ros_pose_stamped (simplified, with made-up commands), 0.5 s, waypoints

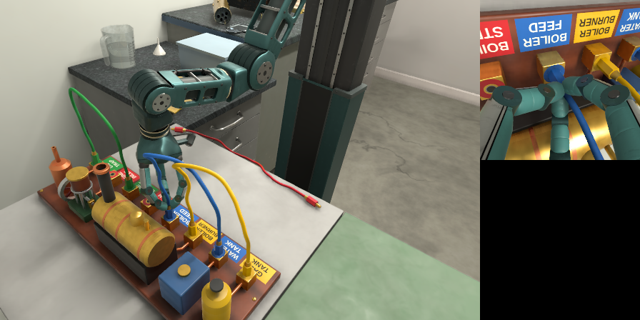R 542 31 83, 19 42 -89, 37 81 46, 1, tips 0 -4 149, 10 6 152, -10 6 152. Base. Camera 806 468 581, -59 -53 -61, -69 72 5
pose: {position: {x: 0.5423, y: 0.0309, z: 0.0834}, orientation: {x: 0.209, y: 0.949, z: 0.230, w: 0.049}}
gripper: {position: 0.0010}
thumb: {thumb_x: 0.0000, thumb_y: -0.0037, thumb_z: 0.1488}
index: {index_x: 0.0099, index_y: 0.0057, index_z: 0.1522}
middle: {middle_x: -0.0097, middle_y: 0.0056, middle_z: 0.1520}
base: {forward: 0.0000, left: 0.0000, turn_left: 0.000}

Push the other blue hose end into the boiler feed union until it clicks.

pose: {position: {x: 0.5423, y: 0.0309, z: 0.0835}, orientation: {x: 0.209, y: 0.950, z: 0.229, w: 0.049}}
gripper: {position: 0.0359}
thumb: {thumb_x: 0.0000, thumb_y: 0.0180, thumb_z: 0.1329}
index: {index_x: -0.0261, index_y: -0.0153, index_z: 0.1192}
middle: {middle_x: 0.0263, middle_y: -0.0154, middle_z: 0.1190}
base: {forward: 0.0001, left: 0.0000, turn_left: 0.000}
